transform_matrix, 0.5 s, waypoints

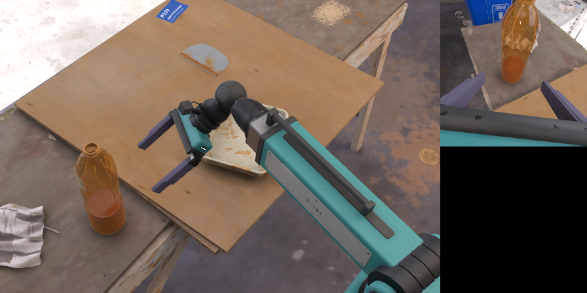R 687 67 190, 38 64 -67, 86 -52 0, 128. Camera 6 641 1343, 40 -49 -77, -76 -65 2
matrix: 0.344 0.857 0.384 0.687 0.574 -0.516 0.636 0.067 0.743 0.002 -0.670 0.190; gripper: 0.128

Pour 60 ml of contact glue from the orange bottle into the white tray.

matrix: 0.353 0.858 0.374 0.712 0.589 -0.514 0.623 0.114 0.726 0.000 -0.687 0.157
